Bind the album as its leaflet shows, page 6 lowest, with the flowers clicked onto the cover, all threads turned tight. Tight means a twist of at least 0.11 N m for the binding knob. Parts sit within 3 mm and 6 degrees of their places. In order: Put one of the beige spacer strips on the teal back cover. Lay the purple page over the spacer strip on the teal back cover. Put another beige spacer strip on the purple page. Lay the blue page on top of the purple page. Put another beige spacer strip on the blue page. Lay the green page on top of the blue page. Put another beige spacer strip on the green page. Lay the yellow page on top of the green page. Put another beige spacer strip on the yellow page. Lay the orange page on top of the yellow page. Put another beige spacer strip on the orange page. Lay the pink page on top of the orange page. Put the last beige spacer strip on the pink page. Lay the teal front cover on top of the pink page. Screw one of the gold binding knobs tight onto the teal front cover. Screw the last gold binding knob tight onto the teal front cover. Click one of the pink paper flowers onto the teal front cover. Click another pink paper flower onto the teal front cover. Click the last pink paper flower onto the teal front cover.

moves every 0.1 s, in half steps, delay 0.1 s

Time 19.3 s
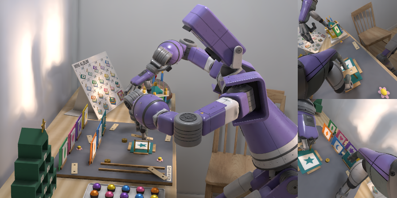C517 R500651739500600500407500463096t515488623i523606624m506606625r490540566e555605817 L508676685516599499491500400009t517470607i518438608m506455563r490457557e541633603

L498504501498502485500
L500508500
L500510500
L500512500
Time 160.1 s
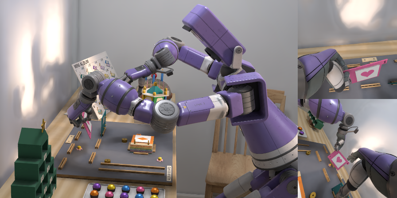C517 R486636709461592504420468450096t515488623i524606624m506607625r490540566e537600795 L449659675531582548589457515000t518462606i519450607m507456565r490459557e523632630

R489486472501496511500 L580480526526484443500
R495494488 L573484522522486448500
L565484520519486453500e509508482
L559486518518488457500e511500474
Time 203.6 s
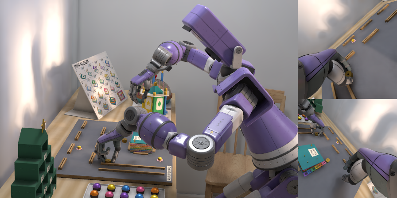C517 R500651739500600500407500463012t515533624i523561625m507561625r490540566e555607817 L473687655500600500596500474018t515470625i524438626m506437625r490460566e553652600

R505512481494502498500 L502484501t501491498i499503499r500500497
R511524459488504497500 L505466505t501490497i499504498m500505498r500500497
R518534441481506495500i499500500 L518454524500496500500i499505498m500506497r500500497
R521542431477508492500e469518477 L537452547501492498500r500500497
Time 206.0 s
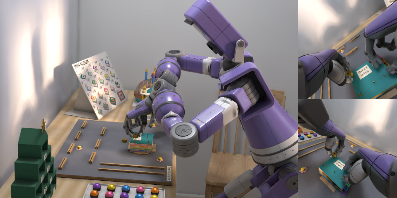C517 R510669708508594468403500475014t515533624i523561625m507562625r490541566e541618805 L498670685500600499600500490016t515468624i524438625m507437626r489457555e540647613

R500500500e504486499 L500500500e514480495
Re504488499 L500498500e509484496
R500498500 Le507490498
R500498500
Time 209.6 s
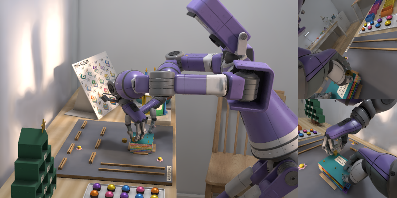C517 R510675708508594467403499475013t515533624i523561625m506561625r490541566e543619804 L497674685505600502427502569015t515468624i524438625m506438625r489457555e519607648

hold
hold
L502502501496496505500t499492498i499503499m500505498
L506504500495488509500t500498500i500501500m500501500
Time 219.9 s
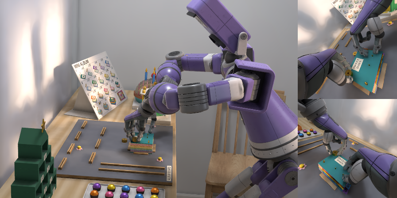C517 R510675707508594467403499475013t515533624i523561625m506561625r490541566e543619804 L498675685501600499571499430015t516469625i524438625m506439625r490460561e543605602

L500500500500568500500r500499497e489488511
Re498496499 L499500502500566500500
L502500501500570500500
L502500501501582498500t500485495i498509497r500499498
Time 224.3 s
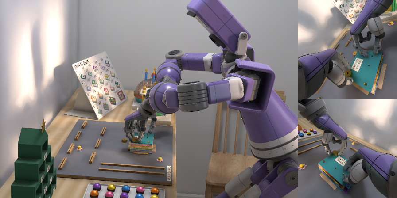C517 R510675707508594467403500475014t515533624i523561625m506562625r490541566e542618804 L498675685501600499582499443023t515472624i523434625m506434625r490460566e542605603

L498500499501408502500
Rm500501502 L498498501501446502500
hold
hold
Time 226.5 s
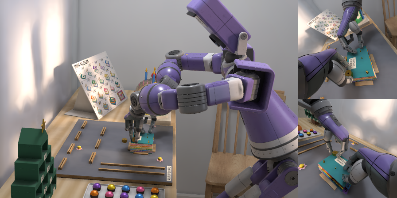C517 R510675708508594467403499475013t515533624i523561625m506561625r490541566e542618804 L498675685500600499525499403015t516470624i523438625m506440625r490460559e542607603

L502500499501604498500t499488496r500499498
L502500501500610500500
L502500501502612501500
L502500499501612498500i499506498r500499499
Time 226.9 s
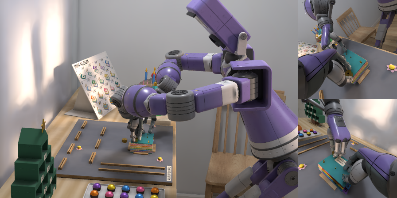C517 R510675707508594467403499475013t515533624i523561625m506561625r490541566e542618804 L498675685500600499452499412015t516470624i523438625m506440625r490459557e533616614

L502500499498614499500e451490595
L501500498498612499500
L501500498498612499500e472484581
L501500498499616502500e476470574
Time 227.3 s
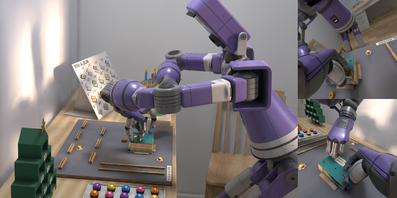C517 R510675707508594467403499475013t515533624i523561625m506561625r490541566e542618804 L498676685501600500403501475015t515470624i523439625m506440625r490458556e523616633

L499500498499614502500e484458558
Rm500503501 L499500498498612501500e488448551
L499500498498588501500e495452532
L499500498498544499500
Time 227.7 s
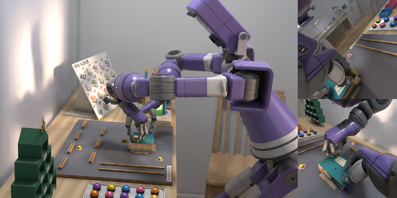C517 R510675707508594467403499475013t515533624i523561625m506561625r490541566e542618804 L498676685501600500417500556015t516470624i523439625m506441625r490458556e520609646

hold
Lt498492498i500503499m500504498r500499500
L500498500499500502500t498491498m500505498
Lt498489497
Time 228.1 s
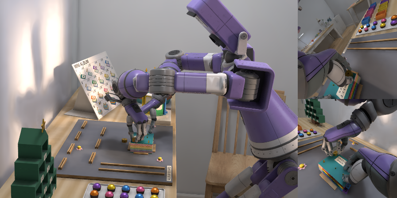C517 R510675707508594467403499475014t515533624i523561625m506562625r490541566e542618804 L498676685501600499430501571015t515470624i524439625m506441625r490457556e519606649

Lt499491498m500505498
L498500499500498500500t499496499i500501500m500502499
L498500499500496500500t501500500i499500500m500501500
L500500500500472500500t500501500i500499500m500499500
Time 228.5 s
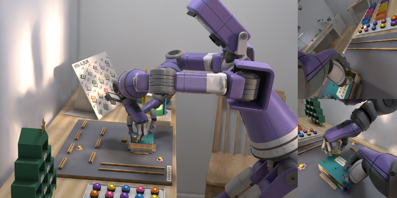C517 R510675707508594467403499475014t515533624i523561625m506562625r490541566e542618804 L498675685500600499429501571016t515471624i524439625m506440625r490457556e519605648

Rm501501501 L500500500500432500500t500502500i500498500m500499500
L500502500500402500500t500502500m500498500e505514468
L498502499500388500500
Rm500502502 L500500500500388500500i500499500e516508434
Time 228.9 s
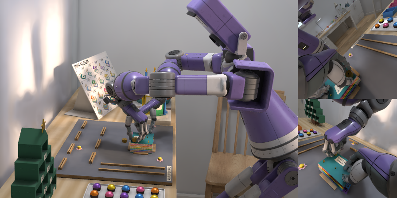C517 R510675708508594467403499475013t515533624i523561625m507561625r490541566e542618804 L498676685500600499406501533021t514473624i524437625m506438626r490457556e520608645

L500500500501384502500t500499500m500500499
Rm499502502 L500500500499386502500m500498500r500501502e533498409
L500500500502386501500i500499500m500497500r500501505
L498500499502386501500r500501505e548488407
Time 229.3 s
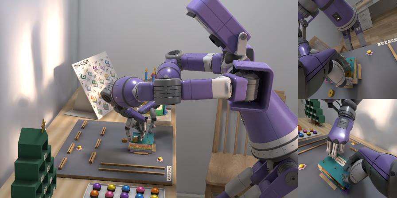C517 R510675707508594467403499475013t515533624i523561625m507561626r490541566e542618804 L498676685500600498413499451022t515473624i524436625m506437625r490457556e525609629

L500500500502386501500r500501505
L500498500501392502500r500502504e553474425
L500500500501400502500r500502504
Rm500502501 L500500500501408502500e535454462
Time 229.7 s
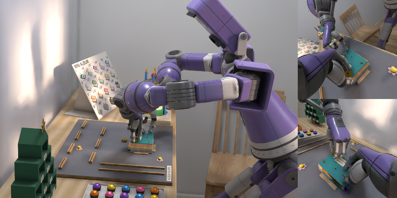C517 R510675707508594467403499475013t515533624i523561625m506561626r490541566e542618804 L498676685500600498478498402023t515473624i524435625m506434625r490459563e535605611

L502500501502424501500
L502498501502440501500
L502500501500444500500i500499500r500500501e510476494
L501500502501444498500e510510486
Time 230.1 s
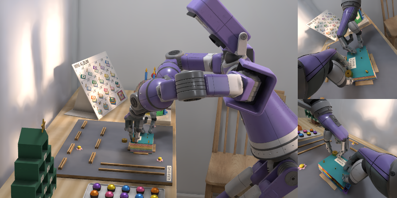C517 R510675707508594467403499475013t515533624i523561625m506561626r490541566e542618804 L498676685500600499535499406023t515473624i524435625m506434625r490460565e540596606

Rm500503500e501502498 L499500502500438500500e510548480
L498500499499428502500e509568482
L496500499499420502500e499578496
Rm500502501 L496500499499408502500
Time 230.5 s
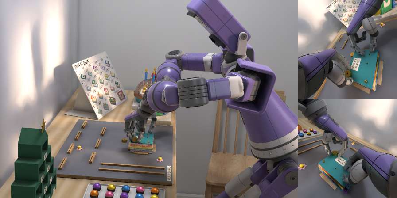C517 R510675707508594467403500475014t515533624i523561625m506562625r490541566e543618804 L498676685501600499573498432023t515473624i524434625m506434625r490460566e542604603

L498500499499400502500
Rm500502502 L496496501501428502500
L498500501499472502500
hold
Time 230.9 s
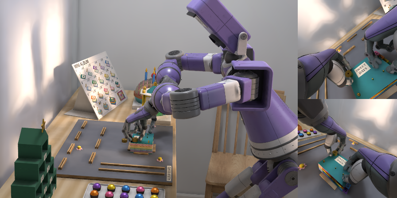C517 R510675708508594467403499475014t515533624i523561625m506562625r490541566e542618804 L498675685500600500599500489023t515473624i524434625m506434625r490460566e537613609

hold
Rm500502502 Lt500498500i500502500m500503500
L502500501501502498500t500495500i500505500m500505500
Lm500505500
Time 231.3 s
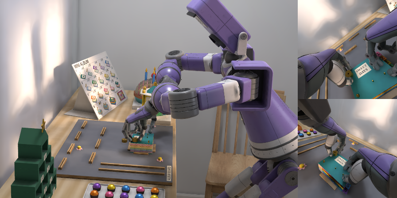C517 R510675707508594467403499475013t515533624i523561625m506561625r490541566e542618804 L498675685500600499600500490021t515472624i524435625m506436625r490460566e536613609

L500500500500504500500t501500500i500505500m500503500
L500500500500508500500t500497499i499501500m500502499
L500502500500516500500t501491498i499503499m500504498r500499498
L500502500501550498500t501485496i499505498m500506497r500500497
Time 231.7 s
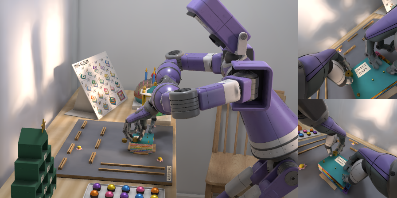C517 R510675707508594467403499475013t515533624i523561625m506561625r490541566e542618804 L498675685500600500599499486018t515471624i524438626m506438626r490460566e537613609

L500502500501586498500t501485496i499506498m500507497r500500497
L502502501501594498500t501485496i499506498m500508497r500500497e533470463
L502500501502584501500t500486496r500500497
L500500500502576501500r500500497
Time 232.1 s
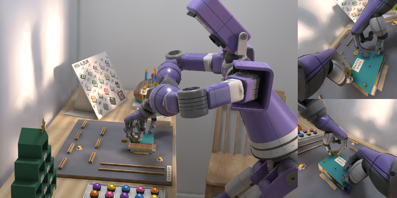C517 R510675707508594467403499475013t515533624i523561625m506561625r490541566e543618804 L498675685501600499575498434015t516468624i524438625m507438625r490460562e543609602

L500500500500572500500r500500497
L500500500500570500500
L500502500501572498500r500499497
L500502500501578498500e480532519
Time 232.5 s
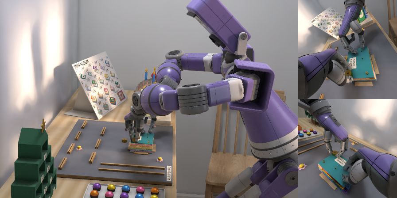C517 R510675708508594467403499475013t515533624i523561625m506561625r490541566e542618804 L498676685500600499531499405015t515468624i524439625m507438626r490460559e543607602

Rm501503501 L502500501500590500500
L502500501502600501500r500499499
L502502501502608499500
Rm500503501 L502500501501612498500e444510584
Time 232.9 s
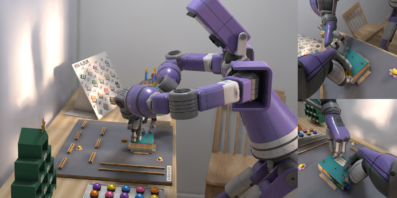C517 R510675708508594467403499475013t515533624i523561625m507561625r490541566e542618804 L498676685500600500465500406015t515469624i524439625m507438626r490458557e536614610

L502500501500614500500r500499499
L502502501500614500500e454496593
L502502501498614499500
Rm499503502 L502500499498614501500
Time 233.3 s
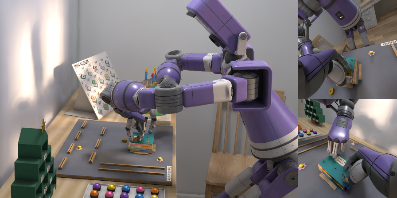C517 R510675707508594467403500475013t515533624i523561625m507561625r490541566e542618804 L498676685501600501406501465015t515469624i524440625m507438625r490457556e525615628

L502500499498612501500e479482571
L500500500498612501500e483460564
L501500498498614501500e488454551
L501500498500592500500e493462533
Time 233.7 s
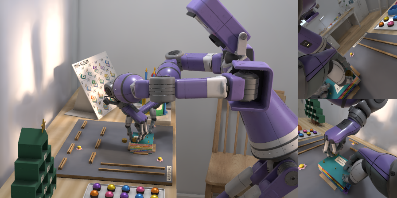C517 R510675707508594467403499475013t515533624i523561625m506561625r490541566e542618804 L498676685501600500411501546015t516470625i524440625m507439625r490457555e520611644

L501500498498548499500
L501500498498514501500
Lt498484495i499504499m499506498
hold
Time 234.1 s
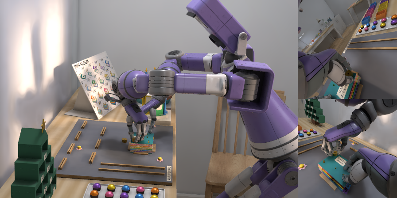C517 R510675707508594467403499474014t515533624i523561625m506562625r490541566e542618804 L498676685501600500430501571015t516470625i524440625m507439625r490457555e519606648

Lt499491498i499502500m500503499
Rm501502501 L501502498499496502500t500499500i500501500m501500500
L501502498499474502500t500501500i500499500m501499500
L501502498499436502500t500502500m500499500e503508482
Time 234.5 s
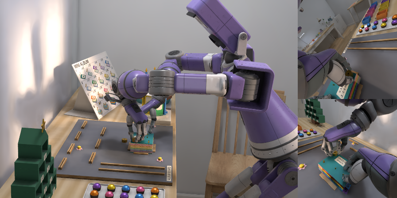C517 R510675708508594467403499475014t515533624i523561625m506562625r490541566e542618804 L498675685501600500427501569017t516471625i524439626m507438626r490457555e519607648

Rm500502502 L501502498499404502500i500498499m500498499
L499500498499390502500t501502500i500498500m500497500e509512451
L498500499500386500500i500498500m500498500
L498502499500386500500e523504423
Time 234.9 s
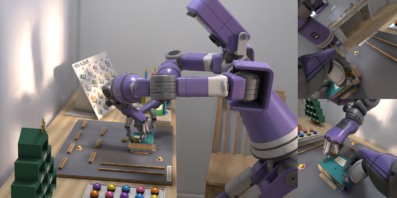C517 R510675708508594467403499475013t515533624i523561625m507561626r490541566e542618804 L498675685500600500400500505023t516474625i524436625m507436625r490457555e520609642

L499502498498386501500t500499500i500499500m500499500r500501504
Rm500503501 L499500498498384501500i500499500r500501505e540494405
L498500499499386502500t499498500i500499500r500501506
L498498499501386502500i500499500r500501505e553482411
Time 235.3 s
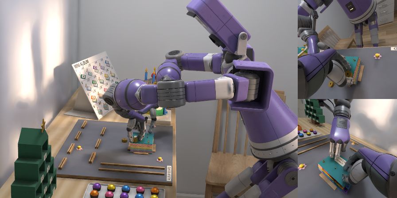C517 R510675707508594467403499475013t515533624i523561625m507561625r490541566e543618804 L498676685501600498431499428023t516473625i524435625m507435626r490458560e527609624

L500498500501390502500r500501505
L500500500501400502500r500501503
L500500500501406502500r500501502e539462457
Rm499502501 L500500500501422502500
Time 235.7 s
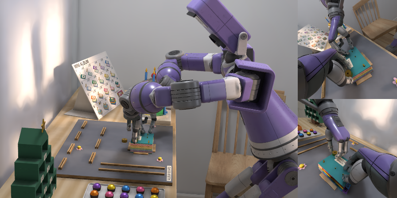C517 R510675707508594467403499475014t515533624i523561625m507561625r490541566e543618804 L498676685501600498503498400022t515472625i524434625m507435625r490460565e537605608

L500500500502438501500e511452497
L500498500500442500500e506464502
Rm500502501 L502500501501444498500e509500490
Re500502500 L504502501501438498500e511540482
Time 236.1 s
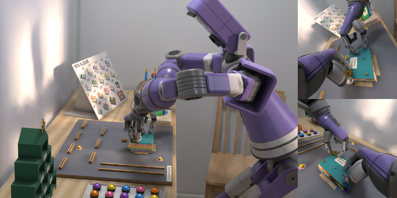C517 R510675707508594467403499474014t515533624i523561625m506562625r490541566e542618804 L498676685501600499548499413022t515472625i524434625m507435625r490460566e541596605

L500500500500430500500e509566484
L496500499499422502500m499500500e502574492
L494500498499408502500
L496500499499398502500
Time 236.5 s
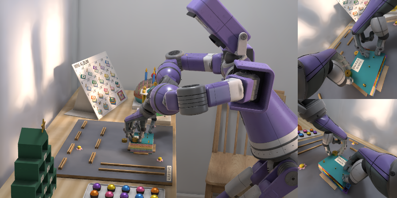C517 R510675707508594467403499475014t515533624i523561625m506562625r490541566e542618804 L498676685502600499586498449023t515472625i524434625m506434626r490460566e542607603

L498500501499424502500
L499498502499468502500
L500500500
Lt500500499
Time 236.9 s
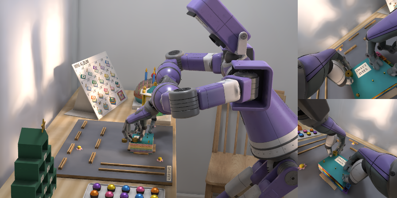C517 R510675707508594467403499474014t515533624i523561625m506562625r490541566e542618804 L498675685500600500600500491023t515472625i524434625m506434626r490460566e537613609

Lt500496499i500501500m500502500
Rm501502502 Lt500494500i500505500m500505500
L499500502498502499500t500498500m500505500
Lt500501500i500505500m500506500
Rm500502501 L498502499500504500500t500496499i499501500m500502499
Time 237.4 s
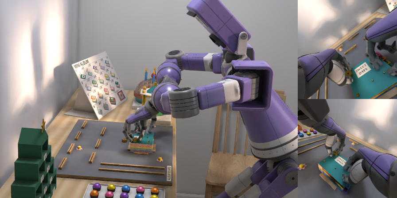C517 R510675708508594467403499475013t515533624i523561625m507561625r490541566e543618804 L498675685500600499600499490018t515471625i524438625m506437626r490460566e536612609

L500502500500506500500t501489497i499502499m500503498r500500499
L500500500500512500500t501483495i499504498m500505497r500500497
L500500500500544500500t501482495i499506498m500507497
L500502500501580498500t501484496r500500497e536480458
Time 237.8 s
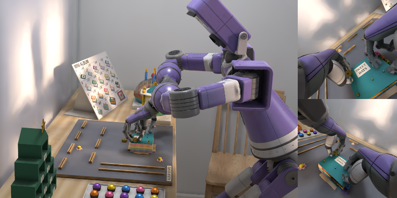C517 R510675708508594467403499475013t515533624i523561625m507561625r490541566e543618804 L498676685500600499599499485016t515470624i524438625m506438626r490460564e537612608

L500502500501590498500r500500497e529468469
L500500500501584498500i499507498
L500500500502574499500r500500497
L500502500502572501500e499482502
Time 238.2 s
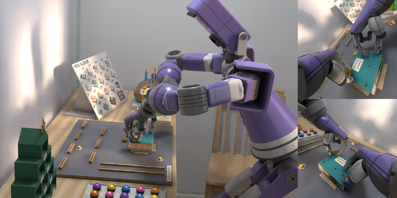C517 R510675707508594467403499475013t515533624i523561625m507561625r490541566e542618804 L498676685501600498573498432015t516469625i524438625m506438626r490460561e543607602

L500502500500570500500t500485495r500499497
L500502500500570500500e486500513
Rm499502501 L500502500501572498500
L500500500501582498500r500499499
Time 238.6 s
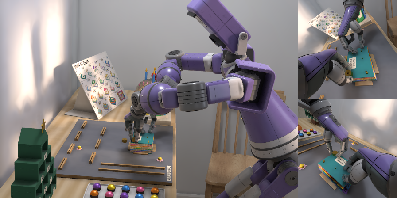C517 R510675707508594467403499475013t515533624i523561625m507561625r490541566e542618804 L498676685500600499529499404015t516469624i524438625m506438625r490459557e542605603

L502500501501592498500e464528542
Rm500502502 L502502501500602500500
L501502502500610500500t500486496r499499499e446516577
L501502502501614498500
